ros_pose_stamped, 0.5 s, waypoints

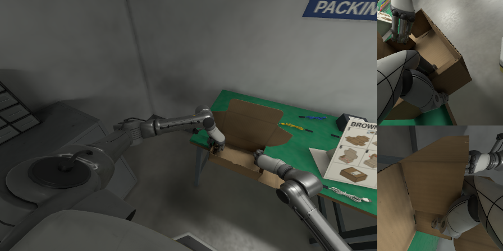R 643 -121 853, 83 8 -55, -8 100 3, 0, tips 17 40 134, 25 53 136, 6 53 135, -11 52 132. L 594 119 829, 0 12 -99, 2 99 12, 7, tips 17 -42 133, 26 -65 136, 6 -64 135, -12 -63 128. Base. Head 27 45. Camera 126 37 1470, 63 32 -71, 45 -89 0
right_pose: {position: {x: 0.6434, y: -0.1206, z: 0.8529}, orientation: {x: -0.027, y: 0.879, z: 0.031, w: 0.475}}
right_gripper: {position: 0.0000}
right_thumb: {thumb_x: 0.0168, thumb_y: 0.0400, thumb_z: 0.1339}
right_index: {index_x: 0.0251, index_y: 0.0535, index_z: 0.1355}
right_middle: {middle_x: 0.0064, middle_y: 0.0533, middle_z: 0.1348}
right_ring: {ring_x: -0.0107, ring_y: 0.0521, ring_z: 0.1316}
left_pose: {position: {x: 0.5938, y: 0.1194, z: 0.8291}, orientation: {x: 0.011, y: 0.998, z: 0.059, w: 0.001}}
left_gripper: {position: 0.0066}
left_thumb: {thumb_x: 0.0172, thumb_y: -0.0417, thumb_z: 0.1333}
left_index: {index_x: 0.0259, index_y: -0.0648, index_z: 0.1361}
left_middle: {middle_x: 0.0065, middle_y: -0.0642, middle_z: 0.1345}
left_ring: {ring_x: -0.0119, ring_y: -0.0626, ring_z: 0.1283}
base: {forward: 0.0000, left: 0.0000, turn_left: 0.000}
head: {pan: 0.469, tilt: 0.781}

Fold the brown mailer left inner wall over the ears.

right_pose: {position: {x: 0.6426, y: -0.1196, z: 0.8505}, orientation: {x: -0.030, y: 0.882, z: 0.033, w: 0.469}}
right_thumb: {thumb_x: 0.0158, thumb_y: 0.0746, thumb_z: 0.1171}
right_index: {index_x: 0.0180, index_y: 0.0287, index_z: 0.1225}
right_middle: {middle_x: 0.0059, middle_y: 0.0496, middle_z: 0.1326}
right_ring: {ring_x: -0.0111, ring_y: 0.0497, ring_z: 0.1293}
left_pose: {position: {x: 0.5955, y: 0.1192, z: 0.8504}, orientation: {x: 0.009, y: 0.998, z: 0.058, w: 0.001}}
left_gripper: {position: 0.0205}
left_thumb: {thumb_x: 0.0159, thumb_y: -0.0332, thumb_z: 0.1333}
left_index: {index_x: 0.0259, index_y: -0.0737, index_z: 0.1362}
left_middle: {middle_x: 0.0065, middle_y: -0.0731, middle_z: 0.1356}
left_ring: {ring_x: -0.0119, ring_y: -0.0735, ring_z: 0.1300}
base: {forward: 0.0001, left: 0.0000, turn_left: 0.000}
